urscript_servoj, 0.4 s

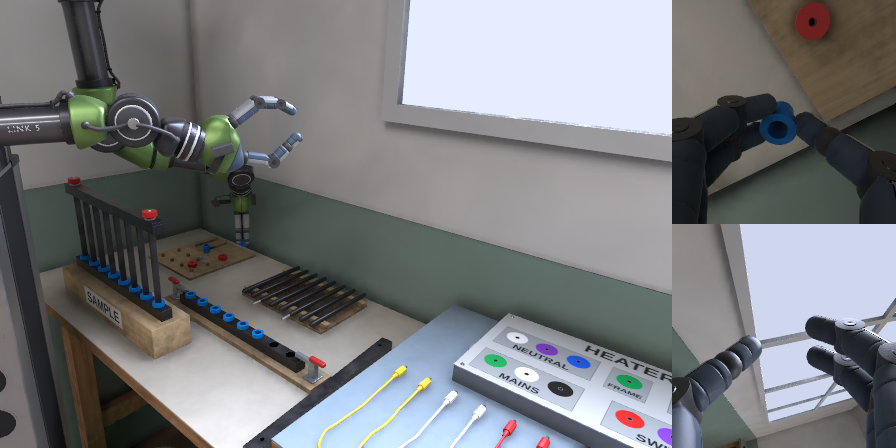R joints 0 -48 141 -1 -28 1, 404 -221 502, 97 0 25, -25 0 97, 30, tips 0 -24 146, 12 23 147, -12 23 147. L joints 12 -4 79 -41 -64 -96, 420 354 86, 1 -1 -100, 17 99 -1, 13, tips 0 15 144, 12 -13 145, -12 -18 147. Torso joints 831. Base. Camera 191 -1000 619, 34 88 -34, 94 -35 3
servoj([-0.0033, -0.8400, 2.4598, -0.0127, -0.4896, 0.0144]) # right
rq_move(194) # right
set_thumb([0.000, -0.024, 0.146]) # right
set_index([0.012, 0.023, 0.147]) # right
set_middle([-0.012, 0.023, 0.147]) # right
servoj([0.2011, -0.0685, 1.3745, -0.7085, -1.1230, -1.6831]) # left
rq_move(228) # left
set_thumb([0.000, 0.015, 0.144]) # left
set_index([0.012, -0.013, 0.145]) # left
set_middle([-0.012, -0.018, 0.147]) # left
set_torso([0.831])
set_base([0.000, 0.000, 0.0000])

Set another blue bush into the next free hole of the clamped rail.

servoj([-0.0032, -0.8403, 2.4602, -0.0118, -0.4901, 0.0132]) # right
servoj([-0.0874, -0.1602, 1.4726, -0.6712, -1.0935, -1.7061]) # left
rq_move(255) # left
set_thumb([0.000, -0.009, 0.132]) # left
set_index([0.012, 0.003, 0.138]) # left
set_middle([-0.012, 0.008, 0.135]) # left
